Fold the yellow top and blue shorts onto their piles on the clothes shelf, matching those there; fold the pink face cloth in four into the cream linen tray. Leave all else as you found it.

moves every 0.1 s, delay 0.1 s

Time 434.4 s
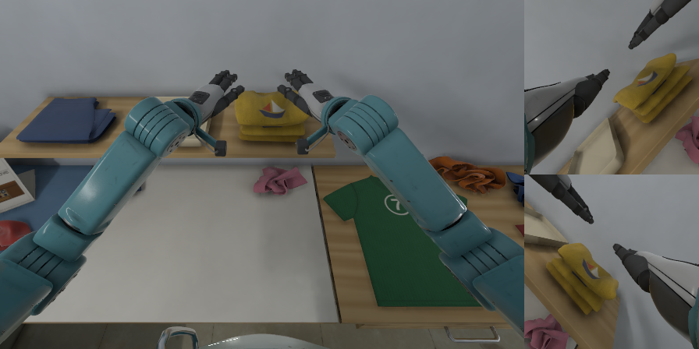C550 R522587367487587548477450584030t556604574i527644596m505653602e584592282 L477587366512587548478550416029t555396574i527357597m504347602e416593281 E500550

B493554500
Rt499500500 B492559501
B492563501
Rt498501500 B491566500
B491568500
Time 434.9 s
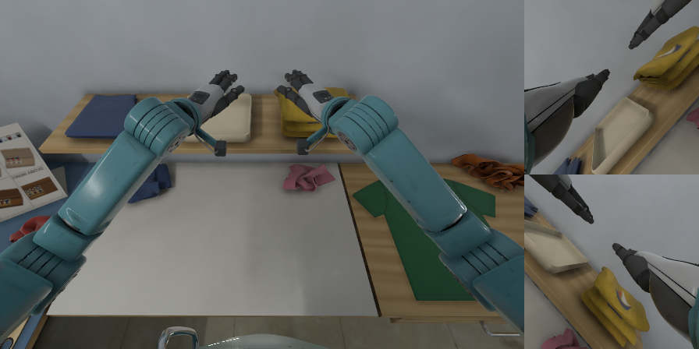C550 R522587367487587548477450584030t557603574i527644596m505653602e584592282 L477587366512587548478550416029t555396574i527357597m504347602e416593281 E500550

B491568500
Rt499500500 B491566500
B491564500
B492560501
Rt501500500 B492555501
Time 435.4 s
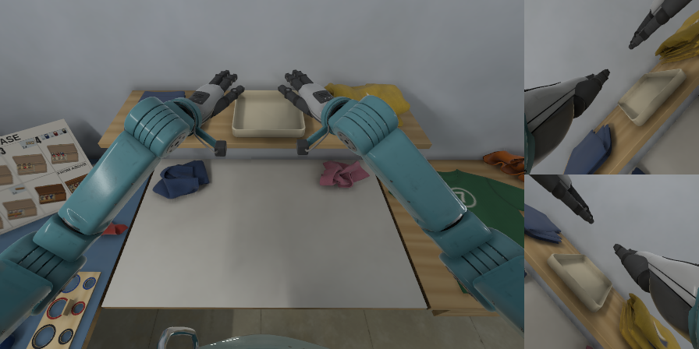C550 R522587367487587548477450584029t555604574i527644596m505653602e584592282 L477587366512587548478550416029t555396574i527357597m504347602e417593281 E500550

B493549500
B494543500
B496535500
Rt501500500 B497527500
B497518500
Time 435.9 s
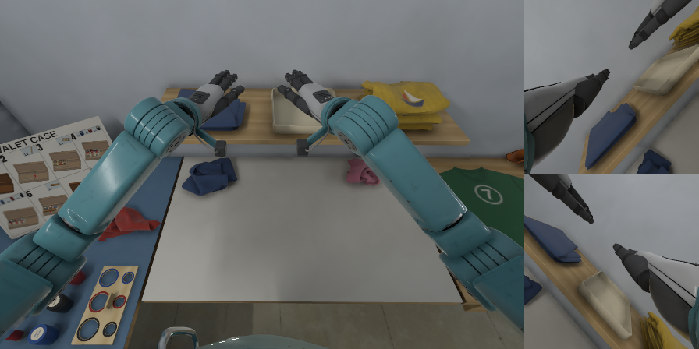C550 R523587367487587548477450584030t556604574i527644596m505653602e585592282 L477587366512587548478550416029t555396574i527357597m504347602e417593281 E500550

Rt499500500 B498509500
Rt497501501
hold
Rt495502500
Rt497501500
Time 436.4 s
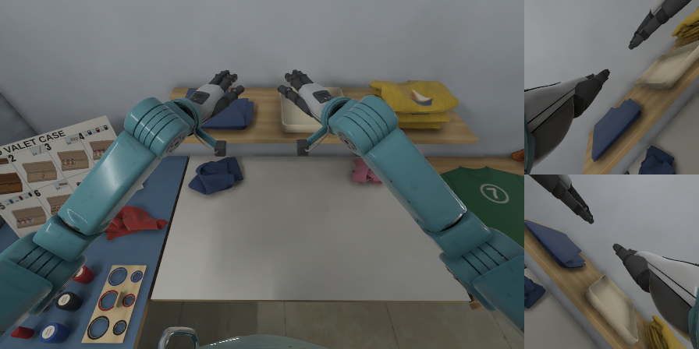C550 R522587367487587548477450584030t556604574i527644596m505653602e584592282 L477587366512587548478550416029t555396574i527357597m504347602e416593281 E500550

Rt501500500
hold
hold
hold
Rt501500500
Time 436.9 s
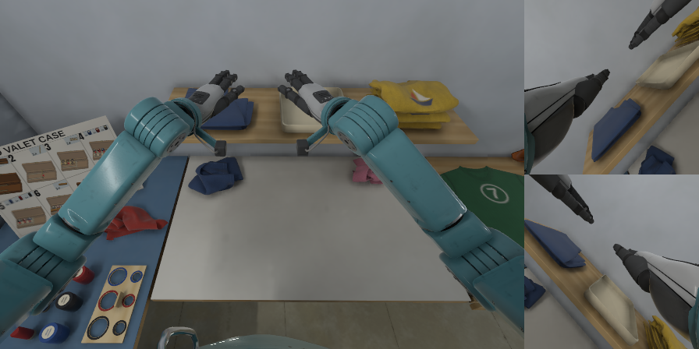C550 R522587367487587548477450584030t555604574i527644596m505653602e584592282 L477587366512587548478550416029t555396574i527357597m504347602e416593281 E500550

hold
R502501499t499500500 L499501499
R508504494501499500500t501500500 L493504496501501500500
R515508488501497501500t499500500 L485508491
R524512482502495501500t501500500 L476512486502502499500
